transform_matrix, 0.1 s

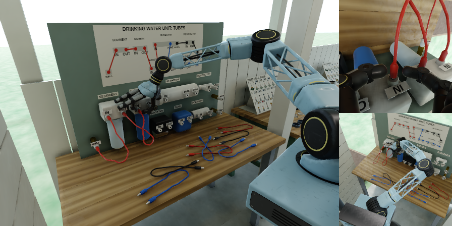R 828 159 248, 27 43 -86, 12 88 47, 25, tips 0 -26 158, 30 125 157, 0 23 160, -30 125 157. Base. Camera 8 627 636, 71 -58 -39, -64 -76 -3
matrix: -0.956 0.117 0.268 0.828 0.226 0.875 0.427 0.159 -0.185 0.469 -0.863 0.248; gripper: 0.025; thumb: 0.000 -0.026 0.158; index: 0.030 0.125 0.157; middle: 0.000 0.023 0.160; ring: -0.030 0.125 0.157
base: 0.000 0.000 0.000

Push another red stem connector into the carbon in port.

matrix: -0.956 0.117 0.268 0.827 0.227 0.875 0.427 0.159 -0.185 0.469 -0.864 0.246; gripper: 0.026
